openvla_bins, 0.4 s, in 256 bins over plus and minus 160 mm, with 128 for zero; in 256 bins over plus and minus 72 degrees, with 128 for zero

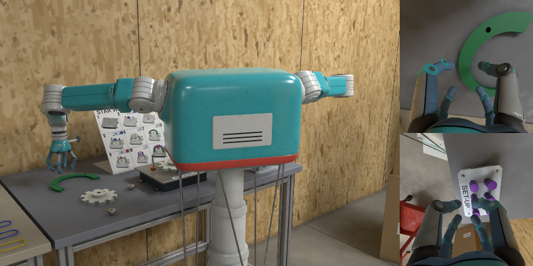R 289 21 1848, 1 97 26, 26 -25 93, 29, tips 0 -22 123, 22 0 123, 0 21 123, -22 0 123. L -570 146 1784, 1 97 24, 100 -3 9, 59, tips 0 37 123, 37 0 123, 0 -36 123, -36 0 123. Base. Camera 1494, 0 -97 -25

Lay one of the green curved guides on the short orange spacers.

128 128 128 128 128 128 60 128 128 128 128 128 128 128 128 128 128 128 128 128 131 130 128 128 128 119 128 128 128 128 128 128 128 128 128 128 128 128 128 128 128
